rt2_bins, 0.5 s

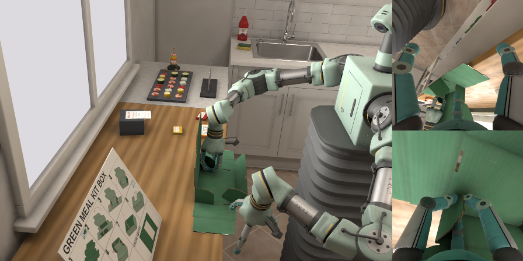R 533 -77 896, 3 1 -100, 22 98 2, 0, tips 0 -8 145, 3 5 145, -6 4 145. L 407 299 946, 9 -33 -94, 38 88 -27, 142, tips 0 82 146, 71 -41 146, -71 -41 146. Base. Camera 534 1205 1765, 4 -88 -48, -100 -8 5

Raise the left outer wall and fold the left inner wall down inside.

0 128 128 128 128 128 128 208 128 128 128 128 128 128 128 128 128 135 145 121 115 124 129 0 128 128 128 128 128 128 128 128 128 128 128 128
